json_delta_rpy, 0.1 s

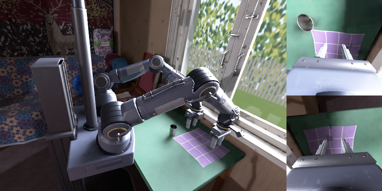R 607 -246 96, 0 0 -100, -99 -17 0, 48. L 576 -64 96, 0 0 -100, 99 17 0, 48. Base. Camera -11 -650 669, 33 83 -45, 94 -34 6

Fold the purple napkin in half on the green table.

{"right": {"position": {"x": 3.7, "y": 0.0, "z": -9.7}}, "left": {"position": {"x": 3.8, "y": 0.0, "z": -10.2}}}
